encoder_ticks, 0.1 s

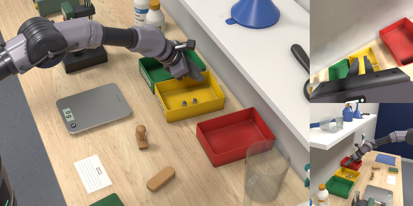R joints -52 69 50 -9 25 19, 524 623 143, 41 49 -77, 53 -81 -24, 19. Torso joints 272. Camera 866 -547 1231, -28 65 -71, 93 36 -3
1457,2831,2617,1941,2334,2270,19,272

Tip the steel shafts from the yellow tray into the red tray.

1466,2818,2705,1829,2254,2355,19,272
